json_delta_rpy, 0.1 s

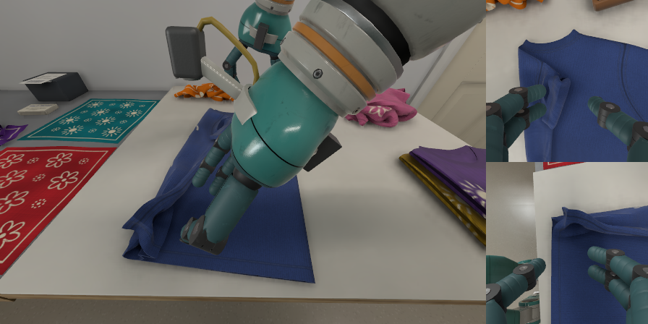R 301 42 893, 0 58 -82, 99 -10 -7, 46, tips 0 -33 146, 12 31 147, -12 31 147. L 589 -14 910, 27 22 -94, -24 -93 -28, 46, tips 0 32 146, 12 -31 147, -12 -31 147. Base. Head 0 42. Camera 192 0 1049, 74 0 -67, 0 -100 0

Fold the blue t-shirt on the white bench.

{"right": {"position": {"x": 1.1, "y": -1.8, "z": 1.1}, "rotation": {"roll": -0.5, "pitch": 0.5, "yaw": -1.0}}, "left": {"position": {"x": -2.0, "y": 3.0, "z": 1.1}, "rotation": {"roll": -0.5, "pitch": 0.5, "yaw": 0.0}, "grip": 0.37}}
